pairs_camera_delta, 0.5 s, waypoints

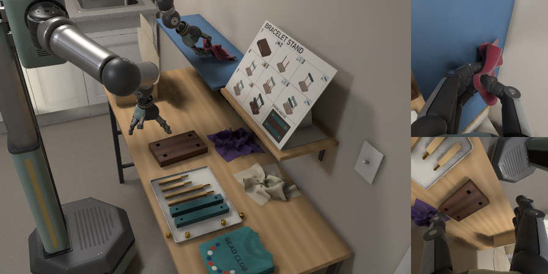R -219 -31 1505, 0 61 79, -99 -9 6, 126, tips 0 -76 145, 23 74 147, 0 74 147, -23 74 147. L 11 -394 1710, 65 38 66, 66 -72 -23, 1, tips 0 9 144, 23 0 144, 0 -10 147, -23 2 144. Base. Camera 1113, 3 -79 -61

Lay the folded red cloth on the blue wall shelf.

R: position x=+0 y=+0 z=+0 thumb thumb_x=+0 thumb_y=+0 thumb_z=+0 index index_x=+0 index_y=-1 index_z=+0 middle middle_x=+0 middle_y=+0 middle_z=+0 ring ring_x=+0 ring_y=+0 ring_z=+0 | L: position x=-22 y=+19 z=+4 rotation rx=+1.3 ry=+1.8 rz=-2.2 grip=-1 thumb thumb_x=+0 thumb_y=-11 thumb_z=-6 index index_x=+0 index_y=+2 index_z=-1 middle middle_x=+0 middle_y=+11 middle_z=-4 ring ring_x=+0 ring_y=+1 ring_z=-1 | base forward=+0 left=+0 turn_left=+0.0
